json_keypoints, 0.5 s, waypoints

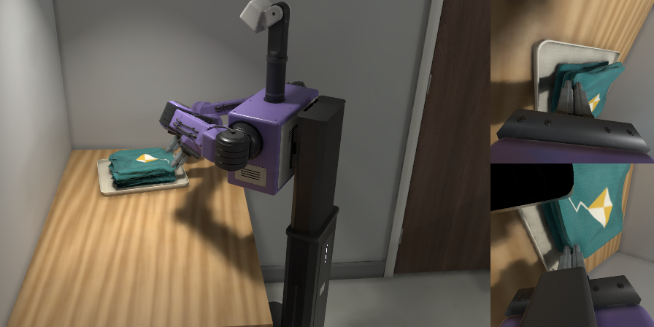R 573 -176 66, 48 45 -76, 55 51 66, 6. L 484 -79 67, 49 45 -75, 55 51 66, 7. Base. Camera -604 1535 1069, 39 -80 -46, -89 -45 3
{"right": {"points": [516.0, -229.8, 157.0, 566.4, -182.8, 58.0, 580.6, -169.7, 74.7]}, "left": {"points": [425.7, -133.3, 157.0, 491.3, -72.5, 75.9, 476.7, -86.0, 58.3]}, "base": [0.0, 0.0, 0.000]}

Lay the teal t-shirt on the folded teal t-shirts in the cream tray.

{"right": {"points": [515.2, -230.7, 161.5, 561.7, -187.4, 57.9, 583.1, -167.5, 83.0]}, "left": {"points": [425.4, -134.1, 161.4, 493.5, -70.9, 83.1, 472.0, -90.6, 57.9]}, "base": [-0.2, 0.0, 0.000]}
